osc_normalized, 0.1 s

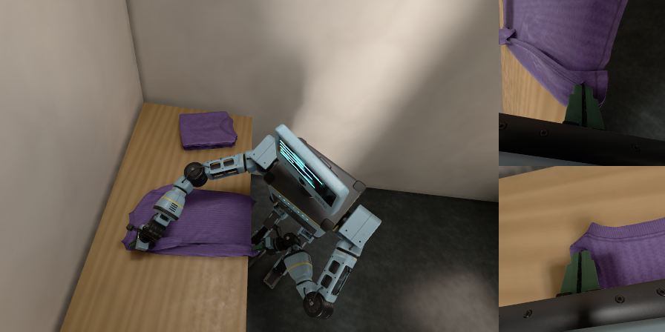R 683 -473 30, 42 -40 -82, -70 -71 -1, 2. L 268 -44 13, 49 -58 -65, -45 47 -76, 3. Base. Camera 835 125 1436, -52 -30 -80, -66 73 16

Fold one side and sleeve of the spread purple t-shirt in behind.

[0.000, 0.000, 0.000, 0.000, 0.000, 0.000, 0.56, 0.000, 0.000, 0.000, 0.000, 0.000, 0.000, 0.46, 0.000, 0.000, 0.000]
